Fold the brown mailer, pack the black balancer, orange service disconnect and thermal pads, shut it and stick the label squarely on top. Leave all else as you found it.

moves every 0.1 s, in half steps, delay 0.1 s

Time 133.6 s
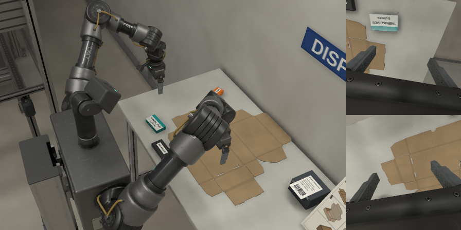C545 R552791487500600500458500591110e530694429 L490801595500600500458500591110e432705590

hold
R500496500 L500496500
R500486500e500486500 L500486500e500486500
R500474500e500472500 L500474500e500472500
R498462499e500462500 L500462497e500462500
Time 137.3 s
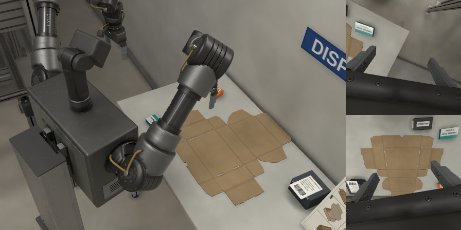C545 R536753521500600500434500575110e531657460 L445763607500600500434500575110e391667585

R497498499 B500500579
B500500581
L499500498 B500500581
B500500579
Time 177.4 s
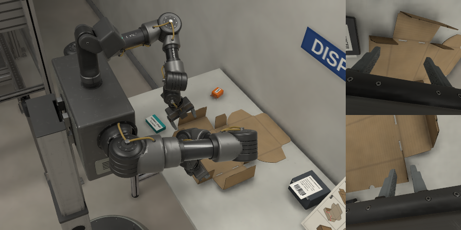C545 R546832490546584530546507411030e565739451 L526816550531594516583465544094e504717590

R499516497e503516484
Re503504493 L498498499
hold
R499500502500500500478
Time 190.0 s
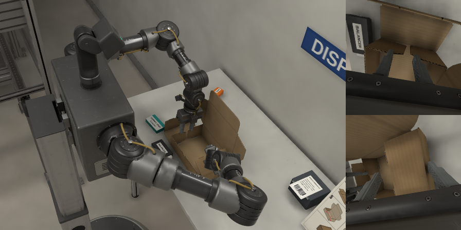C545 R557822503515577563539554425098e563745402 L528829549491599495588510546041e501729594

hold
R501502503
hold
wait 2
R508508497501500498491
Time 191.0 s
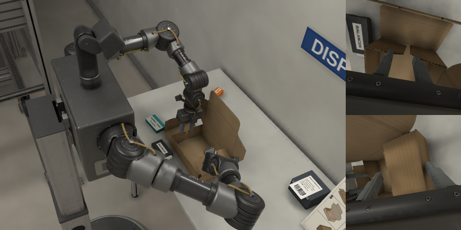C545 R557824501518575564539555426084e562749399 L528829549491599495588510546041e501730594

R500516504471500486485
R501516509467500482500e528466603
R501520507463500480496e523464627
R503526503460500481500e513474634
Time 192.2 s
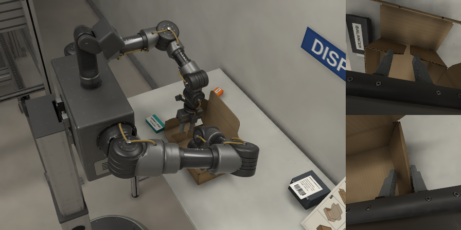C545 R559838500541589522547501412030e566745442 L528829549491599495588510546041e501730594

R509518489499500502482
R509514489
R509512489498500499487 L502514501
hold
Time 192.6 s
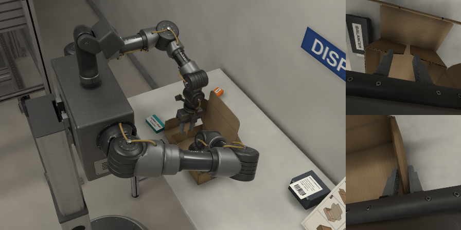C545 R559841498540589522547501412016e566747440 L528829549491599495588510546042e501729594

hold
hold
R505506498499500502500
hold
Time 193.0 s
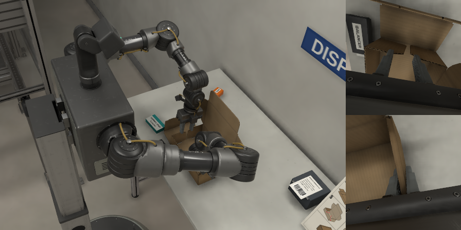C545 R559841498540589522547500412012e566747440 L528829549491599495588510546041e501730594

hold
hold
hold
hold
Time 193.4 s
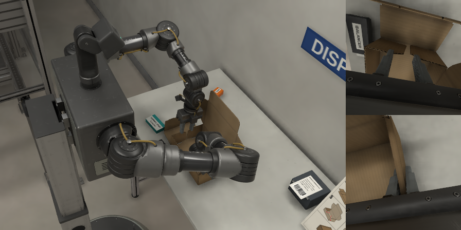C545 R560841498540589522547501412011e566747439 L528829549491599495588510546041e501730594

hold
hold
hold
hold
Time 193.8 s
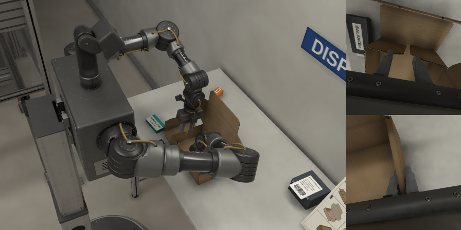C545 R560841497540589522547501412010e566747439 L528829549491599495588510546041e501730594

R504514500
R502526501
R502534501
R502538501
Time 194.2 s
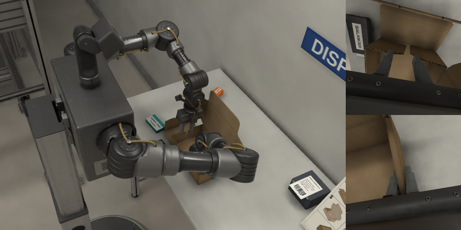C545 R560842497540589521547500411010e566748439 L528829549491599495588510546041e501730594

R504536502
R506532502504498495497
hold
hold
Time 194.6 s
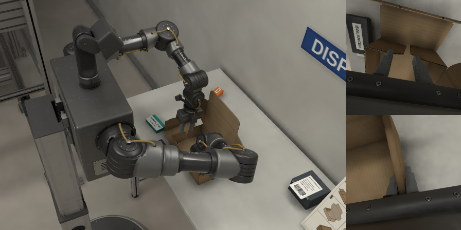C545 R559843497537591520546500411010e565748439 L528829549491600495588510546042e502730594

R507530505
hold
hold
R507530505506498492505
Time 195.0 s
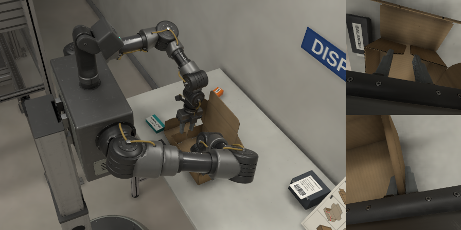C545 R559844497537591519546500411009e565748439 L528829549491599495588510546042e502730594

hold
hold
hold
R509528504505500489500
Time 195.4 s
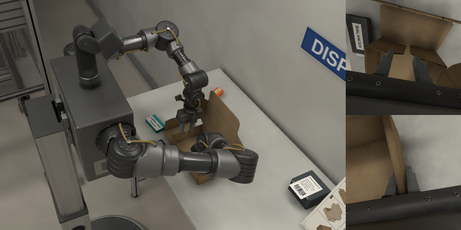C545 R559844497536591519547500412014e566748439 L528829549491599495588510546042e501730594

hold
hold
R509512504 L498476504502516494500
R509502504 L495442507504536484500e489438515
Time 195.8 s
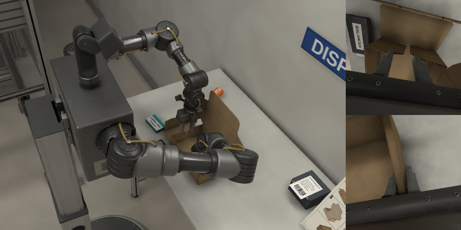C545 R559844497535592519547500412014e566748439 L528829549491599495588510546041e501730594

R509500504 L495434511506554474500
L490448518507566473512
L496468535504574476500
L508486553500576480531
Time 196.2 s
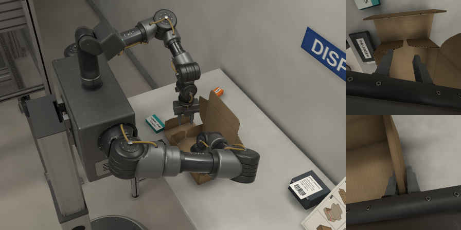C545 R560843497538590520547500412014e566748439 L526818551507600500599493510042e498717599

L513496557498578484500
L512498549499578482522e445496559
L503506525501576477500e451504549
L492514503502572470517
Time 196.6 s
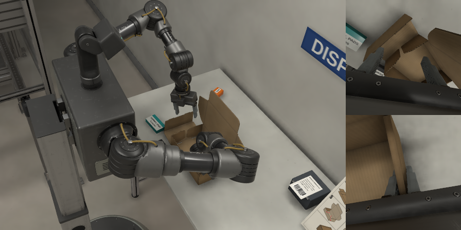C545 R560843498538590521547500412014e566748439 L528815561517598493590482461080e487715612

L487530495498566469500
L489546495493558471506
L492574499486536481500
L497588503482516492500e460582522
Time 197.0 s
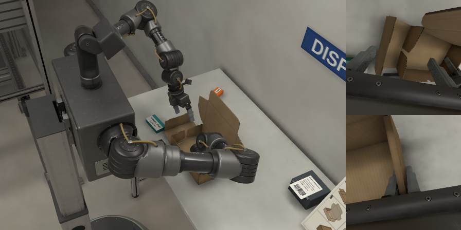C545 R560843498538590521547500412014e566748439 L526821562532592477548464420110e475724622

L499562502486504496500e479552509
Le492516503
hold
hold
